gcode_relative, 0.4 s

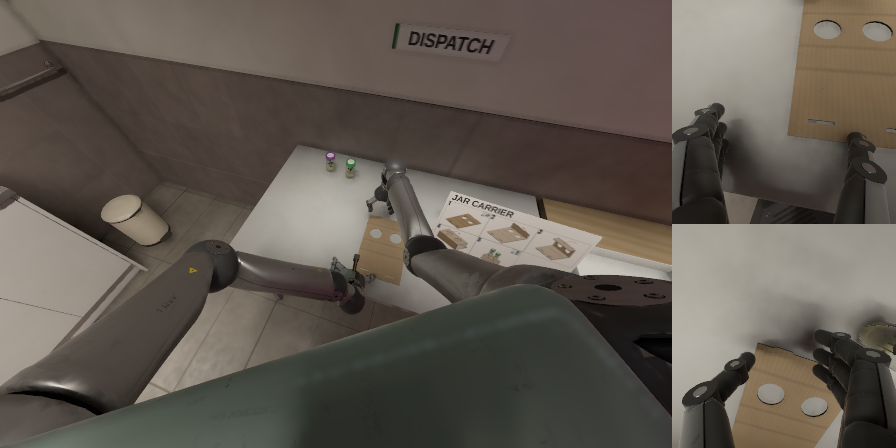R 647 -370 49, 8 1 -100, -18 -98 -2, 67, tips 0 -43 145, 23 41 146, 0 41 146, -23 41 146. L 421 -167 23, 62 -26 -74, -49 -86 -11, 126, tips 0 83 141, 23 -74 147, 0 -74 147, -23 -74 147. Base. Head -16 56. Camera 123 -21 814, 54 -15 -83, -27 -96 0

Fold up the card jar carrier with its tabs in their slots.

T1 G91 G1 X0.9 Y-0.4 Z0.0 A-0.1 B-0.3 C-1.1 S66.2
T2 G91 G1 X0.4 Y0.5 Z-2.3 A0.0 B0.0 C0.0 S124.0
T2 M100 (thumb) 0.0 -6.1 2.4
